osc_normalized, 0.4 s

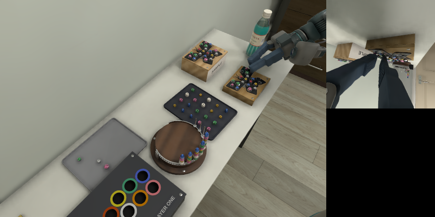R 355 -522 55, 67 54 -51, -58 81 9, 11. Base. Camera 410 145 565, 25 -58 -78, -92 -39 0

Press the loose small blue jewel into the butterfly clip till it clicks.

[-0.015, -0.069, 0.007, -0.099, -0.073, 0.000, 0.75, 0.000, 0.000, 0.000]
